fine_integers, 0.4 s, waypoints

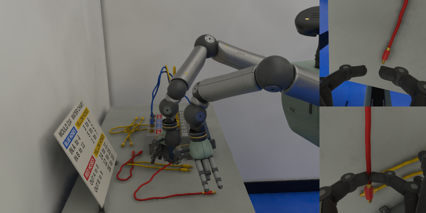R 587 -181 53, 0 0 -100, 61 -79 0, 0, tips 0 -14 130, 23 78 145, 0 3 132, -23 77 145. L 524 39 86, -11 6 -99, -5 -100 -5, 17, tips 0 18 129, 23 -102 129, 0 -16 130, -23 -103 129. Base. Camera 919 1177 726, -20 -93 -30, -97 23 -5
58727,-18148,5280,29683,10172,37,0,0,-1381,13035,2303,7763,14545,0,276,13219,-2303,7714,14547,52395,3887,8647,-30791,778,1653,1670,0,1823,12879,2303,-10220,12925,0,-1616,13031,-2303,-10263,12918,0,0,0

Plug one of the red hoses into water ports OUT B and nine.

58778,-18023,5290,29736,10090,-20,51,0,-258,12315,2303,7752,14553,0,-1341,12077,-2303,7678,14516,52518,3576,8315,-30767,1047,1651,1716,0,1834,12860,2303,-10183,12971,0,-1645,13017,-2303,-10306,12913,-3,-41,-5
